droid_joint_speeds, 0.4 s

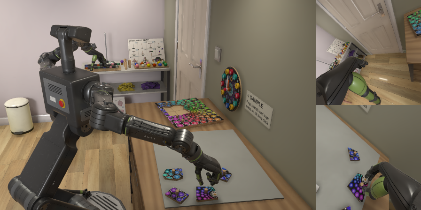R joints 77 133 -95 71 122 -46 -33, 42 -789 70, 0 0 -100, 76 -64 0, 25, tips 15 27 124, 23 67 125, 6 67 125, -10 40 66, -21 39 60. L joints 88 67 -53 125 79 -99 53, 411 268 235, 0 0 -100, -100 0 0, 96, tips 15 12 123, 21 -106 124, 4 -106 125, -13 -107 122, -28 -104 102. Torso joints 366. Base. Camera -719 -1185 748, 70 59 -40, 64 -77 0

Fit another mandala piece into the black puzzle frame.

[0.08, -0.04, -0.23, 0.01, 0.06, 0.18, -0.08, 0.74, 0.000, 0.000, 0.000, 0.000, 0.000, 0.000, 0.000, 0.000, 0.000, 0.000, 0.000, 0.000, 0.000, 0.000, 0.000, 0.00, 0.00, 0.00, 0.00, 0.00, 0.00, 0.00, 0.00, 0.000, 0.000, 0.000, 0.000, 0.000, 0.000, 0.000, 0.000, 0.000, 0.000, 0.000, 0.000, 0.000, 0.000, 0.000, -0.001, 0.000, 0.000, 0.000]
